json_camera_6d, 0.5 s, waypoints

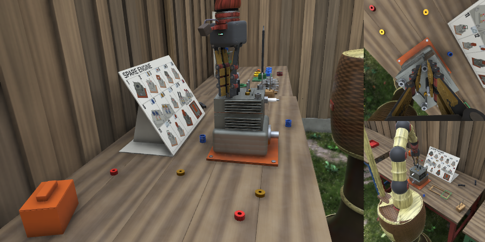R 133 -91 774, 8 94 33, -62 -21 75, 15. Base. Camera 381, -7 -94 -33
{"arm": {"position": [0.133, -0.091, 0.774], "rotation": [-0.778, 0.262, -0.572, -0.624, -0.210, 0.753], "gripper": 0.015}, "base": [0.000, 0.000, 0.000]}

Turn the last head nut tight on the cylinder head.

{"arm": {"position": [0.134, -0.092, 0.776], "rotation": [-0.829, 0.245, -0.502, -0.553, -0.237, 0.799], "gripper": 0.030}, "base": [0.000, 0.000, 0.000]}
